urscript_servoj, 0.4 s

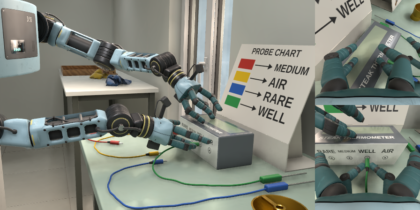R joints 17 15 -22 86 31 -25 78, 652 -114 61, 86 40 -31, 43 -90 0, 112, tips 19 -92 115, 19 92 115, -19 11 129, -19 -12 129. L joints 65 9 -69 59 -135 40 -69, 703 -39 117, 67 -42 -61, -53 -85 0, 46, tips 19 31 131, 19 -31 131, -19 -32 131, -19 31 132. Torso joints 741. Base. Camera 625 -939 326, -9 98 -20, 100 9 1
servoj([0.2950, 0.2657, -0.3829, 1.5024, 0.5493, -0.4376, 1.3609]) # right
rq_move(0) # right
set_thumb([0.019, -0.092, 0.115]) # right
set_index([0.019, 0.092, 0.115]) # right
set_middle([-0.019, 0.011, 0.129]) # right
set_ring([-0.019, -0.012, 0.129]) # right
servoj([1.1410, 0.1539, -1.2115, 1.0242, -2.3640, 0.7035, -1.2038]) # left
rq_move(151) # left
set_thumb([0.019, 0.031, 0.131]) # left
set_index([0.019, -0.031, 0.131]) # left
set_middle([-0.019, -0.032, 0.131]) # left
set_ring([-0.019, 0.031, 0.132]) # left
set_torso([0.741])
set_base([0.000, 0.000, 0.0000])

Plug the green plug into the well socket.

servoj([0.3035, 0.2633, -0.3859, 1.4905, 0.5519, -0.4338, 1.3585]) # right
set_index([0.019, 0.091, 0.115]) # right
set_middle([-0.019, 0.017, 0.127]) # right
set_ring([-0.019, -0.019, 0.128]) # right
servoj([1.1355, 0.1434, -1.2183, 1.0003, -2.3625, 0.6975, -1.2117]) # left
rq_move(149) # left
set_middle([-0.019, -0.038, 0.132]) # left
set_ring([-0.019, 0.043, 0.132]) # left
set_base([0.000, 0.000, 0.0001])
